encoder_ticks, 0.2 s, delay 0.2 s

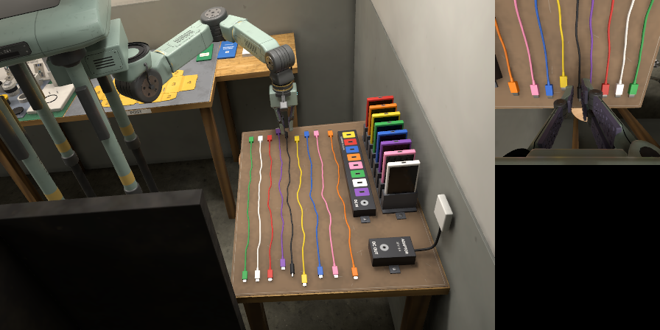R joints -41 96 89 114 83 88 32, 655 -131 824, 0 -1 -100, -96 26 0, 13. Torso joints 617. Base. Camera 403 -1226 1665, 7 75 -66, 97 -22 -15
1586,3145,3059,3348,2996,3051,2408,13,617,0,0,2048

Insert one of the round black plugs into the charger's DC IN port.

1561,3173,3064,3367,3004,3074,2415,21,617,0,0,2048
